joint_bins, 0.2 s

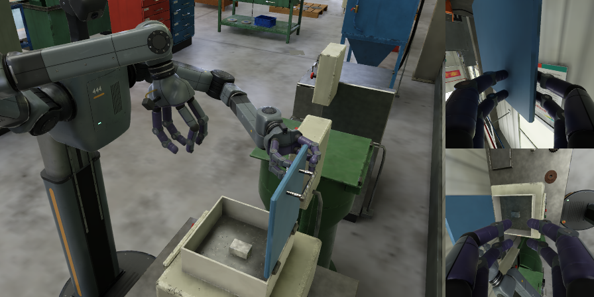R joints -29 126 56 108 -67 86 46, 539 -172 597, 31 0 -95, -95 0 -31, 27, tips 22 -23 176, 22 23 176, -22 23 176, -22 -23 176. L joints 64 44 -73 92 -19 4 -3, 811 -29 522, 65 -76 -2, 76 65 6, 45, tips 22 32 176, 22 -31 176, -22 -32 176, -22 32 176. Torso joints 804. Camera 973 -865 1102, -36 76 -54, 89 45 3

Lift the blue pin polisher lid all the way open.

128 128 128 128 128 128 128 46 128 128 128 128 128 128 128 128 128 128 128 128 159 127 96 121 142 121 150 74 128 128 128 128 128 128 128 128 128 128 128 128 128
